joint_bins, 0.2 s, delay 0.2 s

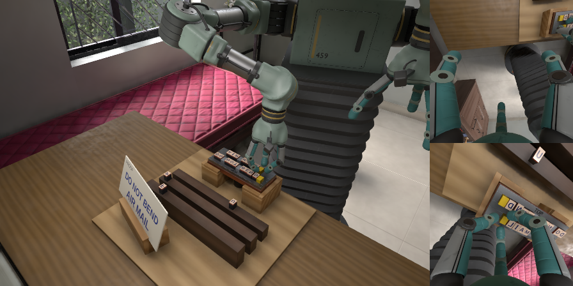R joints 100 33 -118 124 -125 82 3, 410 -147 117, 8 -4 -100, -40 -91 0, 23, tips 0 -14 147, 18 10 147, -22 10 148. L joints 115 29 -97 102 -103 111 -54, 462 111 344, 0 0 -100, 0 -100 0, 142, tips 0 82 147, 71 -41 147, -71 -41 147. Torso joints 403. Base. Camera 1075 -83 659, -78 -24 -58, -30 95 0

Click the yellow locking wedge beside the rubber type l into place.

129 128 129 128 129 129 127 41 128 128 128 128 128 128 128 129 127 128 128 128 128 128 128 128 255 128 128 128 128 128 128 128 128 128 128 128 128 128
